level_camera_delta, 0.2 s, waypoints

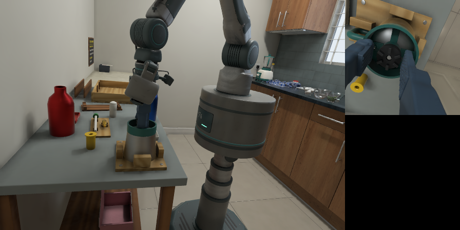R -63 221 574, 1 100 1, 23 1 -97, 45. Base. Camera 1171, 4 31 95, 99 -12 0

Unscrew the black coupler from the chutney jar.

R490500501500559501500 B500500500
